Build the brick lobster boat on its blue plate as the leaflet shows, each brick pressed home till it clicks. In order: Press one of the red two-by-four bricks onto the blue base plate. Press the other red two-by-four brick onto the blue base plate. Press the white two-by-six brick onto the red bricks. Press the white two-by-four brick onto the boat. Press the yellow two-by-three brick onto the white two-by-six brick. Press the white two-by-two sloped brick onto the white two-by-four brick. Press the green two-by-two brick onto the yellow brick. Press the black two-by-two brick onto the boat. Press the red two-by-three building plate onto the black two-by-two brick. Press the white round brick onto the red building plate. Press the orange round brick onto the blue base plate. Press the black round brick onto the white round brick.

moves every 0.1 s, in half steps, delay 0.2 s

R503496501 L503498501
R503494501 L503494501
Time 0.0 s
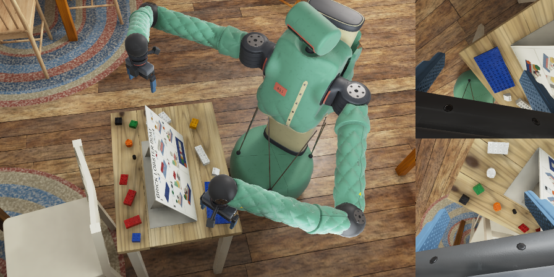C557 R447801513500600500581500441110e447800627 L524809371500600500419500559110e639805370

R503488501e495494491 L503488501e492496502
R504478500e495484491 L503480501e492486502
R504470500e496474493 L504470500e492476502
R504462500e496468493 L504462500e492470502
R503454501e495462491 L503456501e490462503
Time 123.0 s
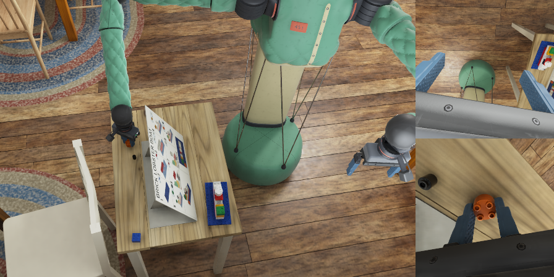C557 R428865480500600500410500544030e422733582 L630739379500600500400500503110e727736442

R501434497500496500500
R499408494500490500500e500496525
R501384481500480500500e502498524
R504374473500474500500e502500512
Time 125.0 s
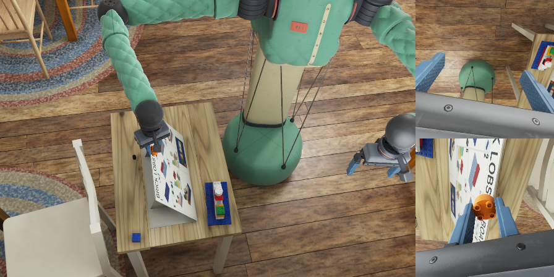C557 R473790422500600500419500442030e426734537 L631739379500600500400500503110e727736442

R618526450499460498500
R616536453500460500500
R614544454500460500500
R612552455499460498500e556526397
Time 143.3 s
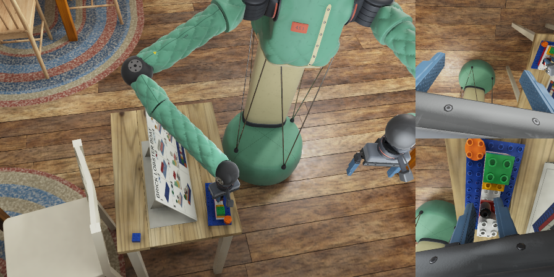C557 R531847406500600500408500460027e448758496 L630739378500600500400500503110e727735442

R504442503500500500540
R510420501500500500540
R525412500500500500540
R538418502500500500540e516474471
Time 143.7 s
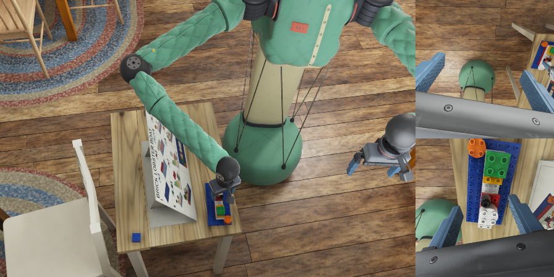C557 R532839406500600500408500460067e447756497 L630739379500600500400500503110e727735442

R547434502500500500526e522482465
R544454501
R533474503
R522484502
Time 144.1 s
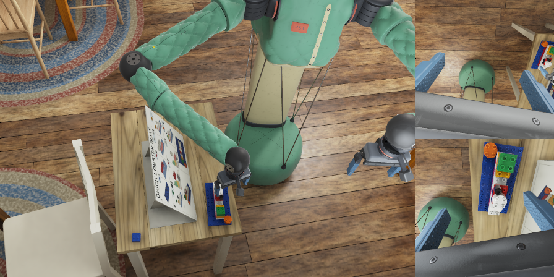C557 R540823406500600500408500460110e449750493 L631739379500600500400500503110e727735442

R513490502
hold
hold
hold
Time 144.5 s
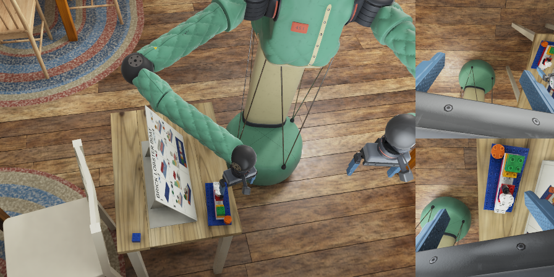C557 R543821406500600500408500460110e450750491 L630739378500600500400500503110e727735442

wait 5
R502498504
hold
hold
hold
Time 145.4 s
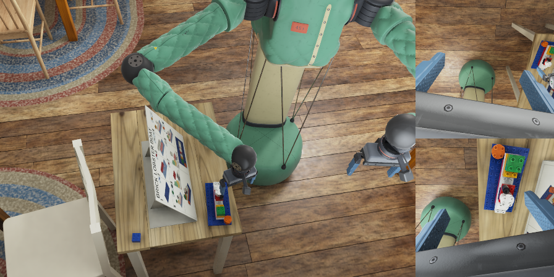C557 R543821406500600500408501460110e450750491 L631739379500600500400500503110e727735442

hold
hold
hold
hold
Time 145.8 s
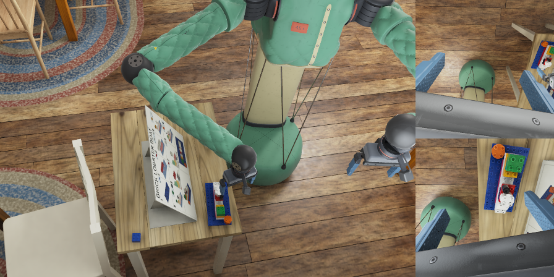C557 R543822406500600500408501460110e450750491 L631739379500600500400500503110e727735442

hold
hold
hold
